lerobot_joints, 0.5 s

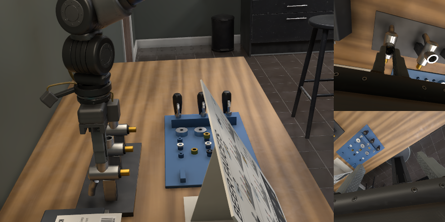R joints 150 -9 -131 96 -29 53 -157, 456 20 511, 0 0 -100, 0 -100 0, 110. L joints 76 59 -101 59 -66 6 113, 496 610 119, 0 0 -100, 36 -93 1, 16. Torso joints 908. Camera 67 1291 552, 35 -85 -40, -93 -36 -5
{"right_j1.pos": 149.5, "right_j2.pos": -8.9, "right_j3.pos": -131.5, "right_j4.pos": 95.9, "right_j5.pos": -29.2, "right_j6.pos": 53.3, "right_j7.pos": -157.3, "right_grip.pos": 100, "left_j1.pos": 76.1, "left_j2.pos": 59.4, "left_j3.pos": -101.3, "left_j4.pos": 59.5, "left_j5.pos": -66.2, "left_j6.pos": 5.7, "left_j7.pos": 112.8, "left_grip.pos": 14, "t1.pos": 907.8}

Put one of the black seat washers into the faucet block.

{"right_j1.pos": 149.5, "right_j2.pos": -8.9, "right_j3.pos": -131.5, "right_j4.pos": 95.9, "right_j5.pos": -29.2, "right_j6.pos": 53.3, "right_j7.pos": -157.3, "right_grip.pos": 100, "left_j1.pos": 75.8, "left_j2.pos": 59.1, "left_j3.pos": -101.3, "left_j4.pos": 59.0, "left_j5.pos": -65.8, "left_j6.pos": 5.8, "left_j7.pos": 112.6, "left_grip.pos": 9, "t1.pos": 907.8}
